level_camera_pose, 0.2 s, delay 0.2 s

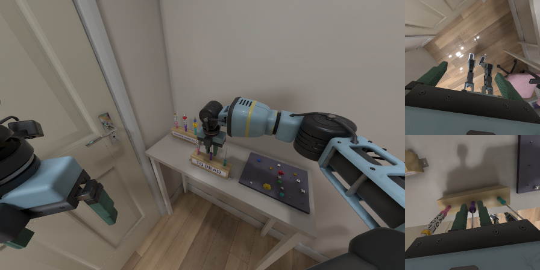R 42 431 452, 5 99 9, 89 0 -46, 24. L -210 241 85, 0 100 0, 97 0 26, 110. Base. Camera 1338, 0 60 80, 100 0 0
R510608363505599509589500454024 L447560271500600500597500526110 B500500500

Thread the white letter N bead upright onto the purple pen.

R510605363505599509589500454029
